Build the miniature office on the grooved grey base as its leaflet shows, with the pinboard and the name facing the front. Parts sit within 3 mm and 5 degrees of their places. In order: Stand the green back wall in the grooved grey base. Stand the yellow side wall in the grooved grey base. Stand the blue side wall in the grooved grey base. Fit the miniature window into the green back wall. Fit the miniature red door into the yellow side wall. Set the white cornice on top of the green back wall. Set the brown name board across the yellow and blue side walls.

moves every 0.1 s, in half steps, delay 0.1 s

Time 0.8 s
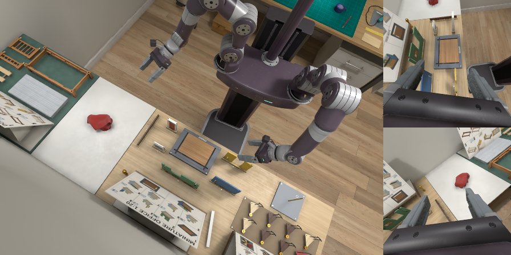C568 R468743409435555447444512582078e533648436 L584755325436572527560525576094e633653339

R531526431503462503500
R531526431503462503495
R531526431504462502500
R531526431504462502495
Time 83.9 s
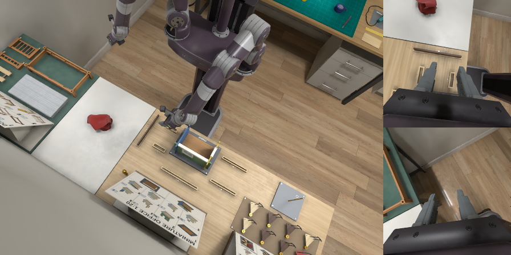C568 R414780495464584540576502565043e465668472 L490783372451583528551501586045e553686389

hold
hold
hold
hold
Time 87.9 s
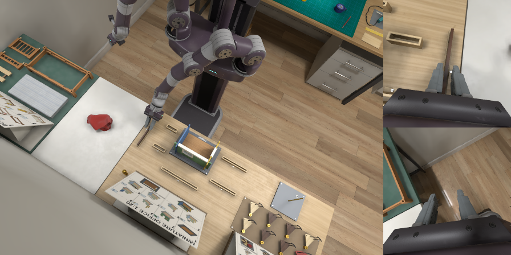C568 R415780494463584540576502565043e465668471 L466822376468578446413499550021e524719415

L495512490
L498504496
L501500499
hold
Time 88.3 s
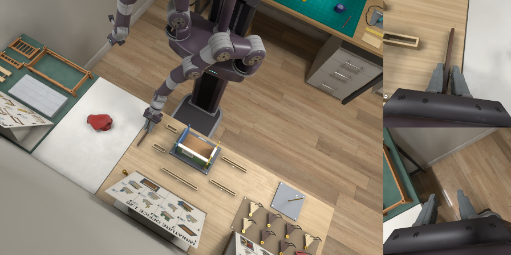C568 R415780494463584540576502565043e465668471 L465825374468578446414499550021e523723413

hold
L501498501500500500479
hold
hold
hold
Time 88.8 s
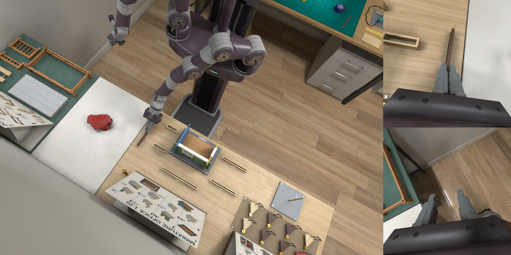C568 R415780494463584540576502565043e465668471 L465825374468578446413499550006e523723413

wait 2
L501490501
L501480501
L501462499500502500500
L504448496501504499500
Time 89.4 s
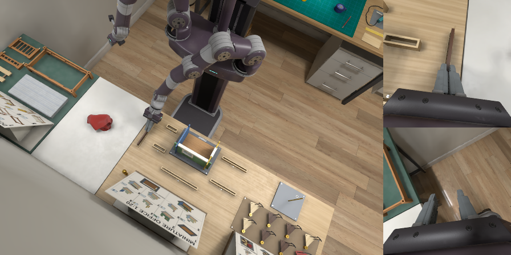C568 R415780494464584540576502565043e465668472 L465823374468578446414499550006e523722413

L511444486503508494500
L519446474502514489500
L527450460504520484500
L532454451505526483500
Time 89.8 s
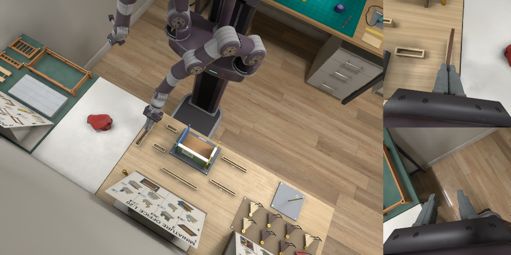C568 R415780494464584540576502565043e465668472 L467812371467580449417502556006e524709410

L538456448505530483500
L542454449505532483500
L544450451505532486500
L545446452504534490500
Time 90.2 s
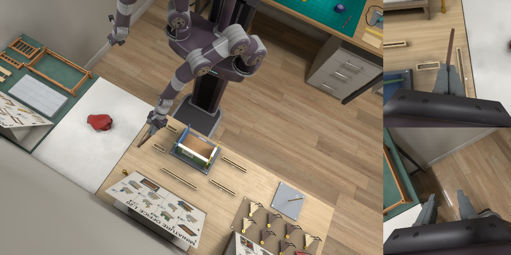C568 R415780494464584540576502565043e464668471 L474802360467585459433509573006e528695399

L550444453503536491500
L554442457501536493500
L557446463503534494500
L558454467503534494500
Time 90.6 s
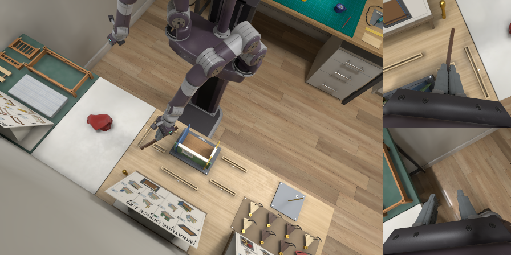C568 R415780494464584540576502565043e464668472 L484790349463588470455512589006e538682390

L563464471501536496500
L567472478503536497500
L572476485504536498500
L573480489503538500500
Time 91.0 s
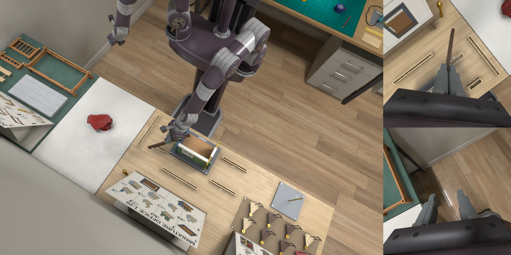C568 R415780494464584540576502565043e464668472 L497781342459589481481512597006e550676385

L575486499504536501500
L578492508507536501500
L578496516507536504500
L577500523509536505500e548504493
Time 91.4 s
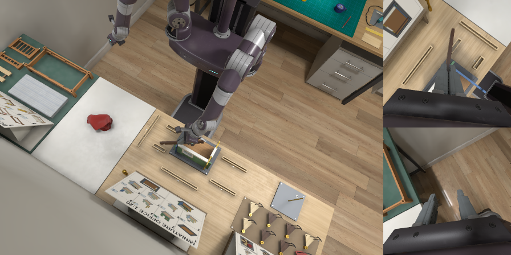C568 R415780494464584540576502565043e464668472 L515778342455589498512509599006e565674382

L576500530509534508500
L575504537510532510500
L571510545512530514500
L565516548513528515500
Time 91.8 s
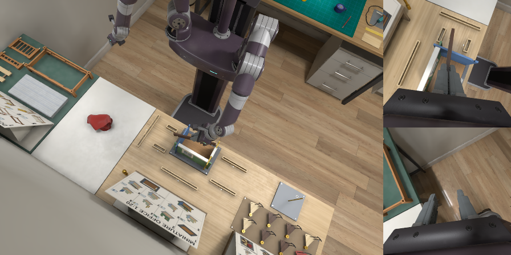C568 R415780494463584540576502565043e465668472 L529778347451586513533505594006e572675381

L552522544515524514500
L538526538512518511500e518524473
L522522523507510507500e509516476
L512516511503504503500e505512486
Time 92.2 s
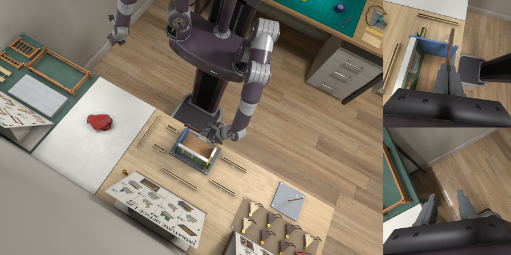C568 R415780494463584540576502565043e464668472 L540783356446579529549501587006e579680376

hold
L502500504
hold
hold
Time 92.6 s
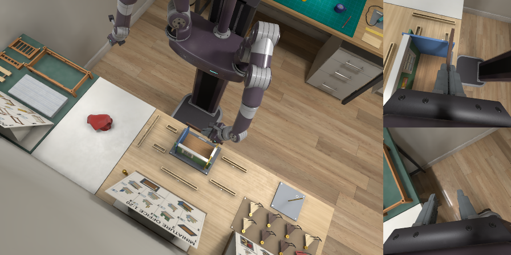C568 R415780494463584540576502565043e464668472 L542785358445578531550500586006e580682374

L503500500
L501502499
L500506500
L500508500e498504487
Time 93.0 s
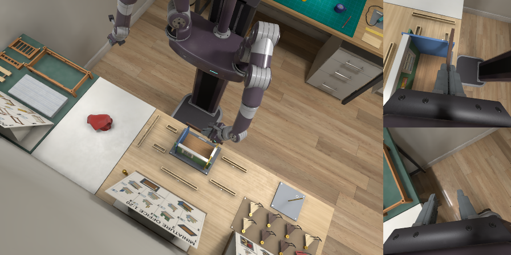C568 R415780494463584540576502565043e464668472 L542786357445578531550500586006e580682374

L501510501e498504484
L501510501e498508490
L500508500e500510497
L501508501e500508497
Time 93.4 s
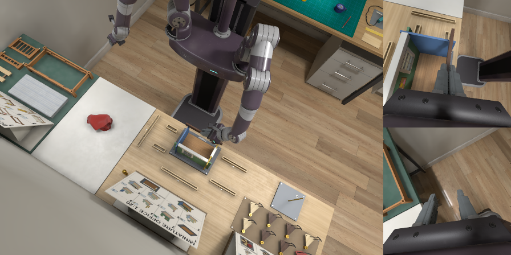C568 R415780494463584540576502565043e464668472 L541788357445578532550500587006e579683372

L501508501e501508496
L501508501e501510496
L501508501e498508496
L501508501
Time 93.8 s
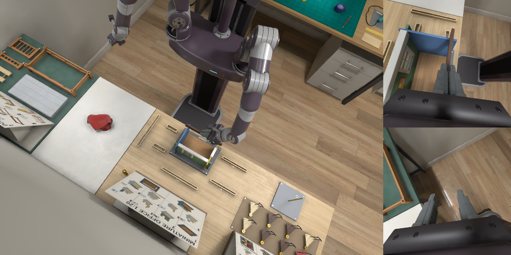C568 R415780494463584540576502565043e464668472 L541791357445578531550500586006e579685371

L501508501
L501508501
L501510501
L503508500
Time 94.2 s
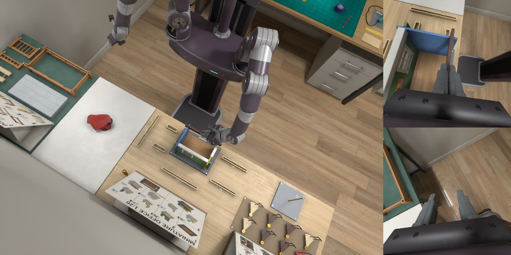C568 R415780494463584540576502565043e464668472 L541793357445578531550500587006e579687370

L503506500
L501498501
hold
hold
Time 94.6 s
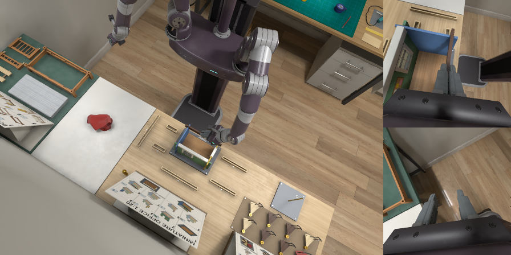C568 R415780494463584540576502565043e464668472 L541793358445578531550501587006e579687370

hold
hold
hold
L501498501500500500516
hold
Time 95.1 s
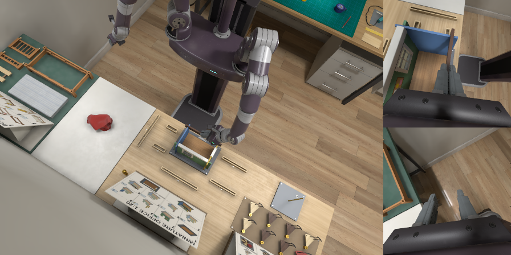C568 R415780494463584540576502565043e464668472 L541793357445578531550500587006e579687370

hold
hold
L501500501500500500506
hold
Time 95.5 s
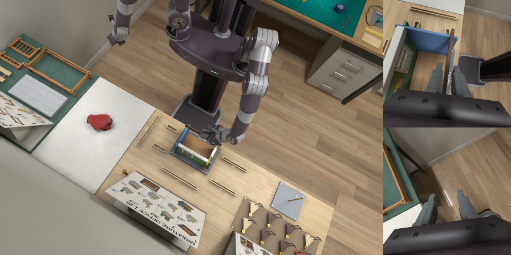C568 R415780494463584540576502565043e464668472 L541793357445578531550500587028e579687370

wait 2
L507488498
L511476494500500500508
L520464491
L529454486500496500540
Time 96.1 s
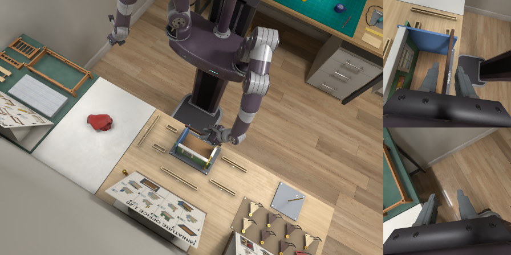C568 R415780494463584540576502565043e464668472 L543790356445578531550500587036e580684371

L545452479501488501540
L563460474501480501528
L577474471500474500500
L585486471500468500500
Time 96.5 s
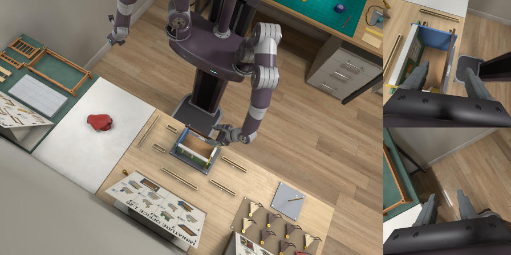C568 R415780494464584540576502565043e464668472 L552781352442577526542501591076e587678372

L588492473500468500500
L583498476500470500500
L560500483500478500500
L539500490501486499500
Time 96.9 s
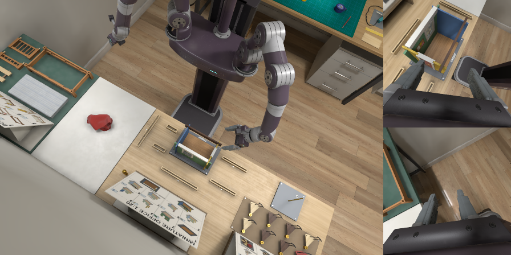C568 R415780494463584540576502565043e464668472 L571779346437577512519501598094e600676374

L521500495501492499500
hold
hold
hold
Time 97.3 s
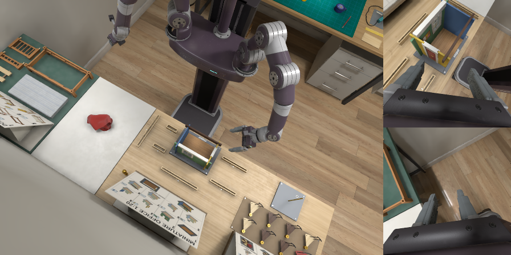C568 R415780494463584540576502565043e464668472 L576780344437577508512500599094e603677374

hold
hold
L499500501
hold
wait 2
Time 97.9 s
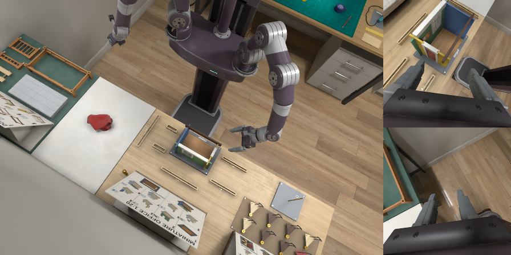C568 R415780494463584540576502565043e464668472 L576780344437577508513500599094e603677374

hold
hold
hold
hold
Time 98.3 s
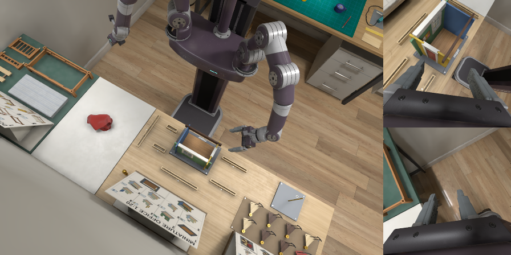C568 R415780494463584540576502565043e464668472 L576780344437577508513500599094e603677374

hold
hold
hold
hold
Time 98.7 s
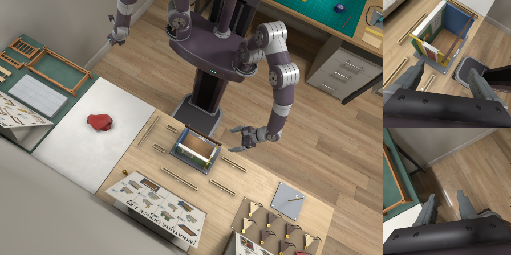C568 R415780494463584540576502565043e464668472 L576780344437577508513500599094e603677374

done
